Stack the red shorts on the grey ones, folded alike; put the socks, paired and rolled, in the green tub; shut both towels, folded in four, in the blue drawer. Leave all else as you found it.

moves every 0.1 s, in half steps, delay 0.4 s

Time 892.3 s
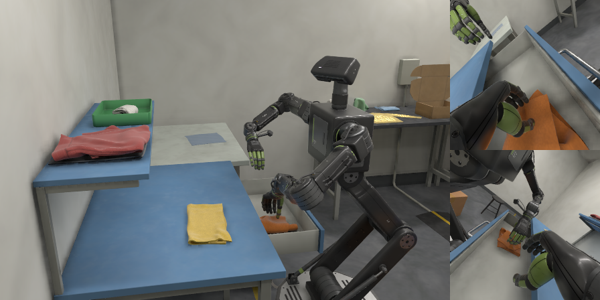C519 R538672700505594466514466407056t515511624i521583625m504583625r487583621l472586609e584609781 L553708643500600499526499404035t515478624i521428625m504428625r487428622l472426610e565640546

L501502498
hold
hold
L501500498
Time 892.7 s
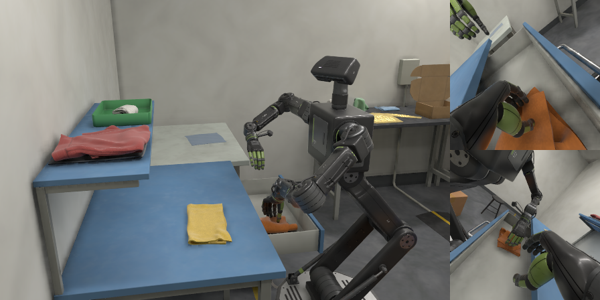C519 R538672700505594466514466407056t515511624i521583625m504583625r487583621l472586609e584609781 L553712643500600500527500404035t515479624i521428625m504428625r487428622l472426610e567642547

L501502498
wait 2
L501500498
Lr501500499
hold
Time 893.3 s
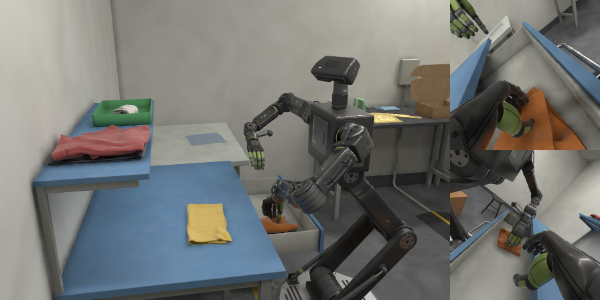C519 R538672700505594466514466407056t515511624i521583625m504583625r487583621l472586609e584609781 L553713642500600500526500404035t515478624i521428625m504428625r487427622l472426610e567642547

L501502498
L501504498
Li500499500
Lr499501500
hold
Lr499501501
Lt500500501
